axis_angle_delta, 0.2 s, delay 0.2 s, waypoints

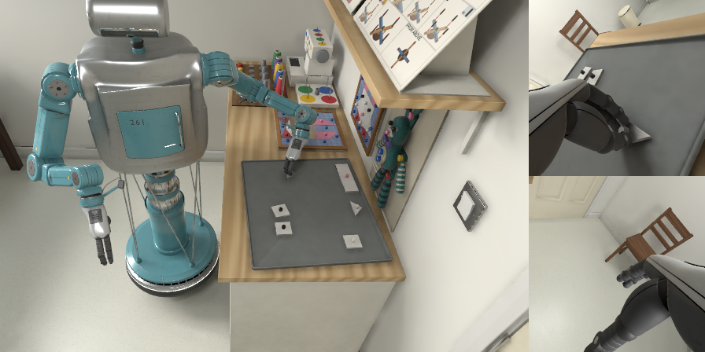R 422 -185 46, 0 0 -100, 100 0 0, 96, tips 15 -12 123, 21 106 124, 4 106 125. L 206 493 29, 1 0 -100, -82 57 0, 10, tips 15 -34 125, 24 -60 126, 7 -60 126. Base. Camera 1211 4 986, -69 26 -67, 30 95 6

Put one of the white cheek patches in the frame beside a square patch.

right position: 0.0 0.0 0.0
left position: 0.0 0.0 0.0; rotation: 0.71 0.67 0.23 0.1; gripper: 0.0; thumb: 0.0 -0.7 -0.2; index: -0.1 0.5 -0.1; middle: -0.1 0.5 -0.1
base: 0.0 0.0 0.0
